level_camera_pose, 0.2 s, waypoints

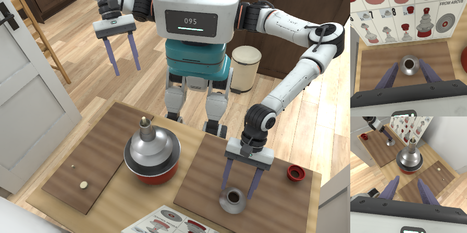R -193 494 608, 19 82 -54, -95 0 -32, 62. L 156 717 263, -18 88 -43, -92 0 40, 71. Base. Camera 1587, -5 78 62, 100 6 0
R452624402519582446405500468062 L539679316482588457408500540071 B500500500

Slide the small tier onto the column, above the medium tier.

L538684315
